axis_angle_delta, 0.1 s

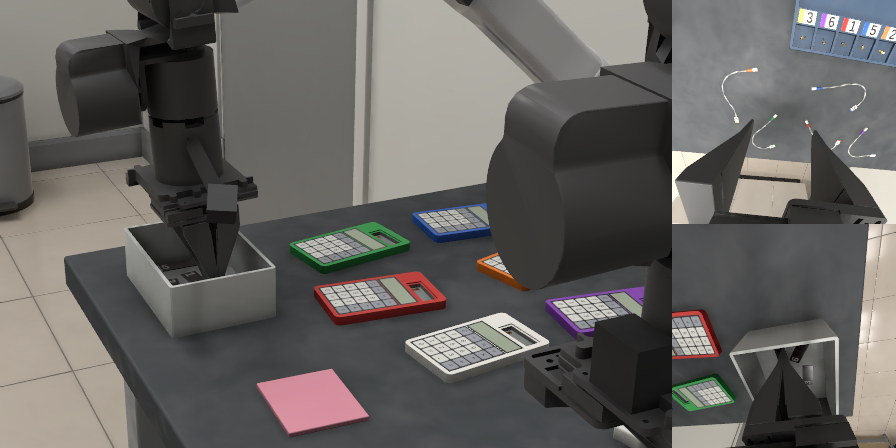R 514 -202 17, -6 0 -100, 100 6 -6, 0. L 400 292 112, -1 2 -100, -1 100 2, 75. Camera 744 605 434, -35 -85 -39, -93 38 1

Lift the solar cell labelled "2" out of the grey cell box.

right position: 0.0 0.0 0.0; rotation: 0.19 -0.98 0.09 0.6
